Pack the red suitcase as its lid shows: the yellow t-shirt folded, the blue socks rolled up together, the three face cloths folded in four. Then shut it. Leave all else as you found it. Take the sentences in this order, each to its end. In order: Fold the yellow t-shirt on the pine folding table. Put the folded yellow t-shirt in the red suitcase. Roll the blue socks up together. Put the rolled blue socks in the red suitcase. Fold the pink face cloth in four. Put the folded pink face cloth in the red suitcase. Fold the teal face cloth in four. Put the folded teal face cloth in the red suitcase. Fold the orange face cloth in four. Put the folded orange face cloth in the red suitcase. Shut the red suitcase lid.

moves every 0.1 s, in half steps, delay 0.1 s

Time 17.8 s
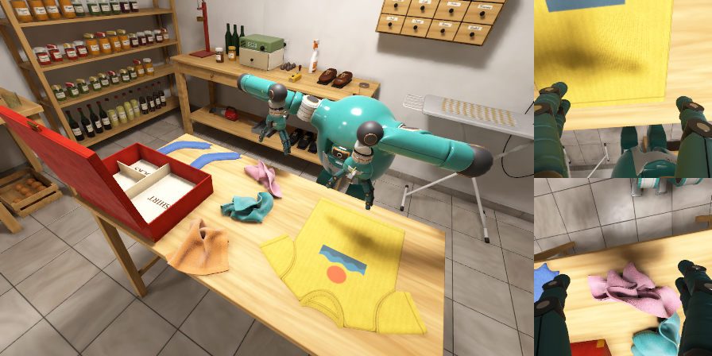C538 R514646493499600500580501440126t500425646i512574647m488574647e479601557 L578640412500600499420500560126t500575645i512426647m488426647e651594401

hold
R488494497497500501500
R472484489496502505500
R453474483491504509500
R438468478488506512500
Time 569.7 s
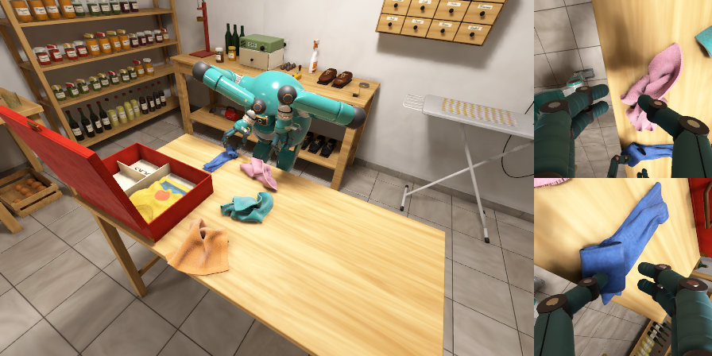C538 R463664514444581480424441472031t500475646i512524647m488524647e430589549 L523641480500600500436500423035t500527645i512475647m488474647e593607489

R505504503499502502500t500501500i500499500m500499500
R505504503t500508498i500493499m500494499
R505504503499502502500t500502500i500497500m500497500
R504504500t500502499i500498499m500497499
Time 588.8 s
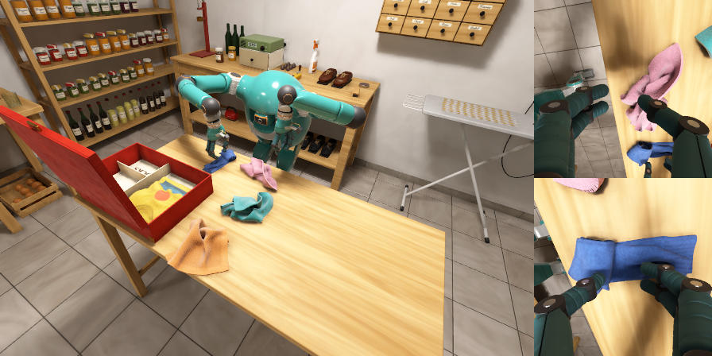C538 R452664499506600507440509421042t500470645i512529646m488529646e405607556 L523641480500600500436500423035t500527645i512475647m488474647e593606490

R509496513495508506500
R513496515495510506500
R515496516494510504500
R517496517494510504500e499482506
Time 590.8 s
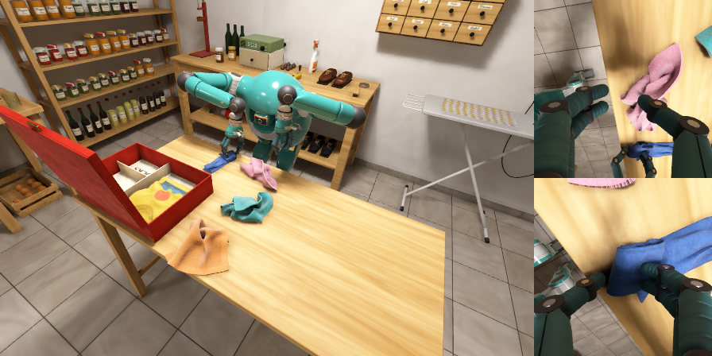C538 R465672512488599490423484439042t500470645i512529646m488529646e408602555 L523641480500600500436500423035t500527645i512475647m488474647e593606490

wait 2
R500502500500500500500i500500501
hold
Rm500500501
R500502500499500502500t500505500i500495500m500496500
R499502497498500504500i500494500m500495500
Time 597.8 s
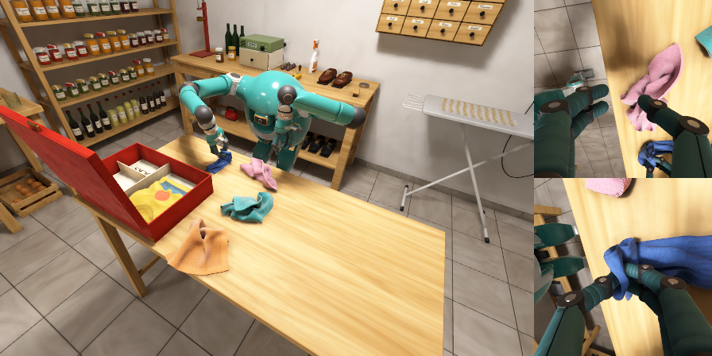C538 R455665501523592531446538425001t500490646i512508647m488508646e410613551 L523641480500600500436500423035t500527645i512475647m488474647e593606490

R493502490510496493500
R495504491509494495500
R493504490509494495500
R495506491509496495500
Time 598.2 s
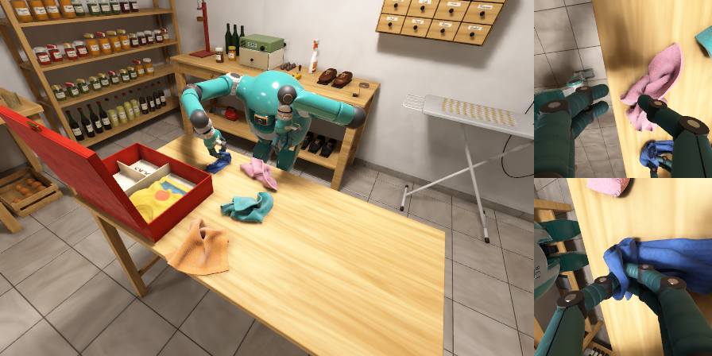C538 R454665500526589538450546426001t500490646i512508647m488508646e414615548 L523641480500600500436500423035t500527645i512475647m488474647e593606490

R495508491508496493500
R493508490508496493500
R493508490509496495500
R495506491508496497500
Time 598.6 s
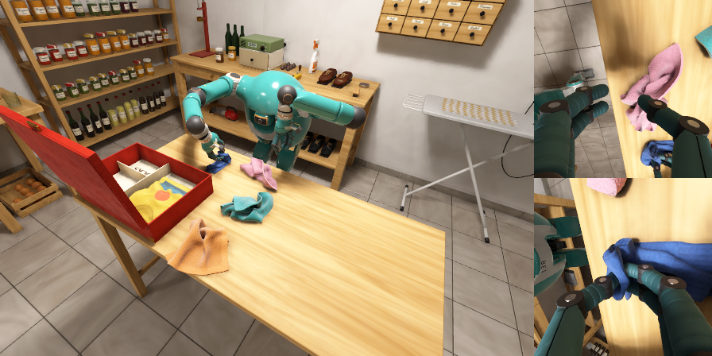C538 R453667498529585544455553428001t500490646i512507647m488508646e419618545 L523641480500600500436500423035t500527645i512475647m488474647e593606490

R498504495
R499502497501498498500
hold
hold
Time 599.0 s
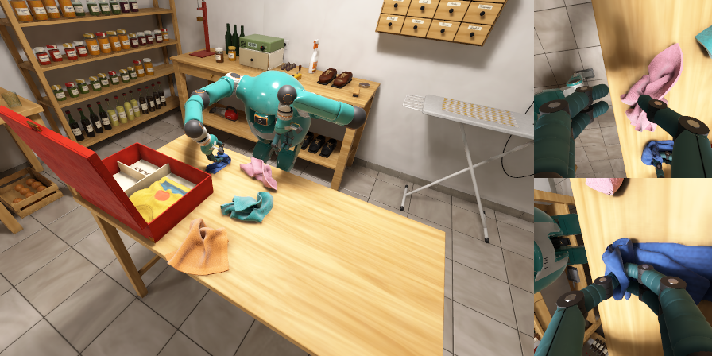C538 R452668497530583547457556429001t500490646i512507647m488508646e424619543 L523641480500600500436500423035t500527645i512475647m488474647e593606489

hold
hold
R498500495499496502500
R498500490496494503500
R499498488494492504500
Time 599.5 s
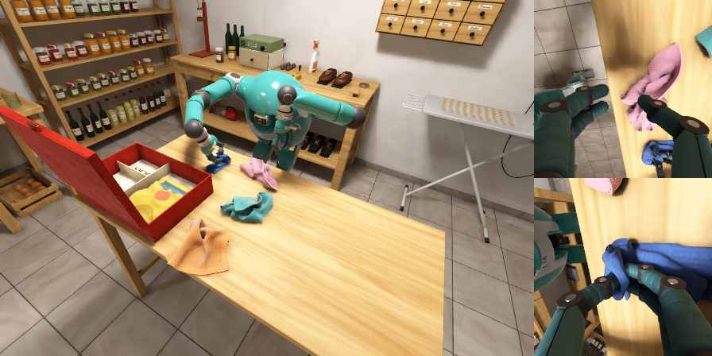C538 R452668496528583547458555428001t500490646i512507647m488508646e425619543 L523641480500600500436500423035t500527645i512475647m488474647e593606490

R499500488494492504500
R499500493496494503500
hold
hold
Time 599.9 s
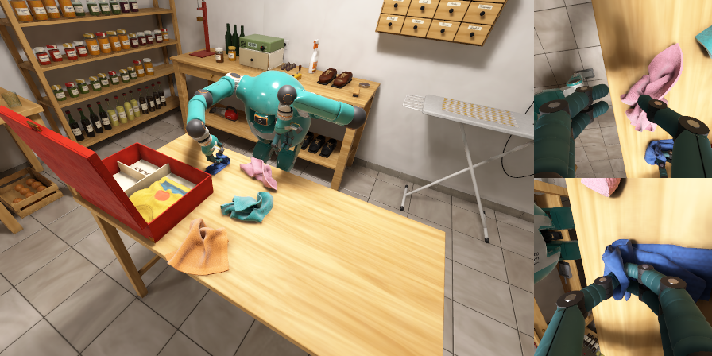C538 R452667494524586546460552424001t500490646i512507647m488508646e428618541 L523641480500600500436500423035t500527645i512475647m488474647e593606490

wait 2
R500500500496500503500t500517492i500488495m500489496
R500500500491500505500t500506495i500497497m500498498
R498500499489500506500t500491498i500511499m500511500
R499500497489500506500t500483499i500519499m500518500
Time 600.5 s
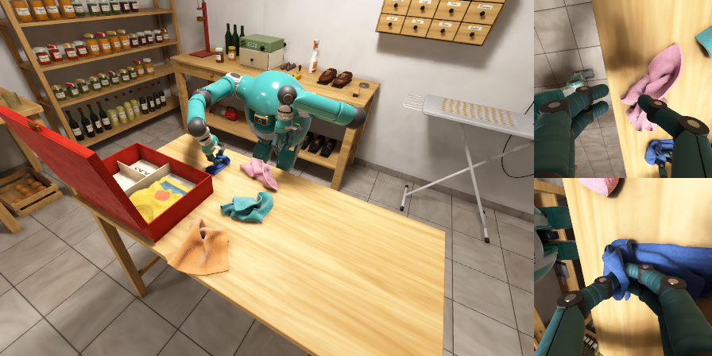C538 R452668494522587543459549423001t500490646i512508647m488508646e426617542 L523641480500600500436500423035t500527645i512475647m488474647e593606490

R501498498489500506500t500482500i500519500m500519500
R501498498489500506500i500512501m500511501e478482514
R498498499487500505500t500496500i500504500m500504500
R498498499488500508500i500501500
